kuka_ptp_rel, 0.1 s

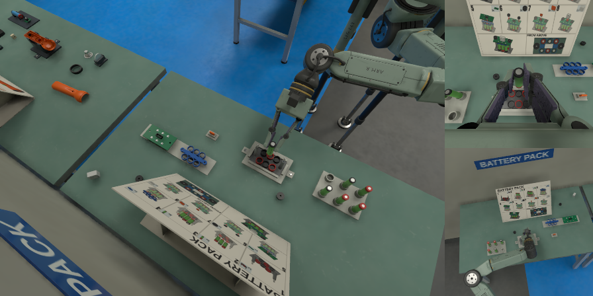R joints -38 106 83 117 126 81 -84, 815 -167 160, 81 -1 -59, -1 -100 0, 17. Torso joints 579. Base. Camera 1145 -117 757, -37 -25 -90, -52 85 -3

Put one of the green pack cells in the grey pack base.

PTP_REL {A1 0.03, A2 -0.41, A3 0.61, A4 0.35, A5 0.71, A6 -0.08, A7 -0.47}
GRIP(0.4)
